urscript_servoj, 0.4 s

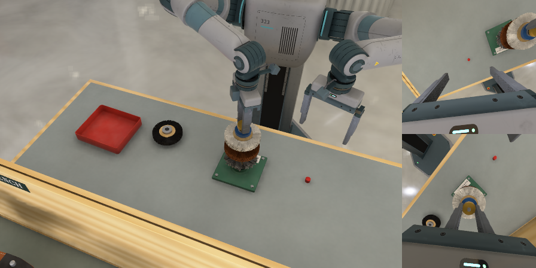R joints 124 10 -115 79 -54 82 117, 635 -10 236, 0 0 -100, 85 52 0, 36. L joints 121 38 -103 91 115 -96 33, 615 231 272, -1 -1 -100, -32 -95 1, 128. Torso joints 606. Base. Camera 1433 152 1082, -63 -24 -74, -33 94 -3
servoj([2.1623, 0.1717, -1.9988, 1.3728, -0.9350, 1.4256, 2.0457]) # right
rq_move(182) # right
servoj([2.1205, 0.6557, -1.7970, 1.5848, 2.0077, -1.6778, 0.5739]) # left
rq_move(1) # left
set_torso([0.606])
set_base([0.000, 0.000, 0.0000])

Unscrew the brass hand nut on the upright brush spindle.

servoj([2.0691, 0.2045, -1.8311, 1.3731, -1.0698, 1.5347, 1.0742]) # right
rq_move(203) # right
servoj([2.1209, 0.6566, -1.7969, 1.5872, 2.0077, -1.6773, 0.5752]) # left
set_base([0.000, 0.000, 0.0002])
